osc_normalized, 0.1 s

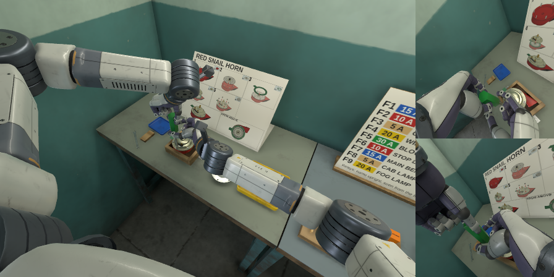R 517 332 165, -6 95 -31, 100 6 0, 22, tips 15 21 124, 15 73 125, 6 43 74, -10 40 66, -21 39 60. L 516 338 207, 1 0 -100, -33 -95 0, 11, tips 16 -28 124, 15 -64 126, 6 -45 63, -10 -43 56, -22 -42 51. Base. Head 24 48. Camera 122 32 646, 61 27 -74, 41 -91 0

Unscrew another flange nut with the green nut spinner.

[0.000, 0.000, 0.000, 0.000, 0.000, 0.000, 0.54, 0.000, 0.000, 0.000, 0.000, 0.000, 0.000, 0.000, 0.000, 0.000, 0.000, 0.000, 0.000, 0.000, 0.000, 0.000, 0.002, -0.004, 0.002, -0.005, -0.005, 0.306, 1.00, 0.000, 0.000, 0.000, 0.000, 0.000, 0.000, 0.000, 0.000, 0.000, 0.000, 0.000, 0.000, 0.000, 0.000, 0.000, 0.000, 0.000, 0.000, 0.000, 0.000]
